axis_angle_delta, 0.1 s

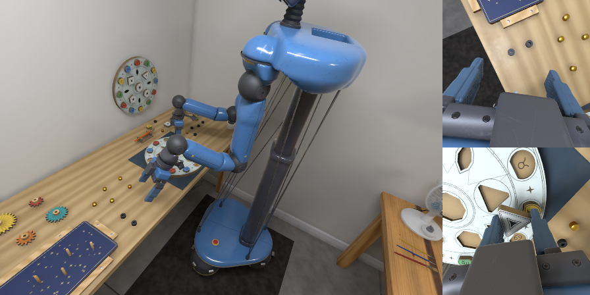R 490 -38 70, 0 -1 -100, 55 -84 0, 42. L 356 487 187, 36 38 -85, 72 -70 0, 94. Base. Camera -11 982 880, 17 -78 -61, -94 -32 15

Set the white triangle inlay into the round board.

right position: 0.4 3.1 -1.2; rotation: 0.23 0.12 0.97 1.5; gripper: 2.9
left position: 0.0 0.0 0.0
base: 0.0 0.0 0.0
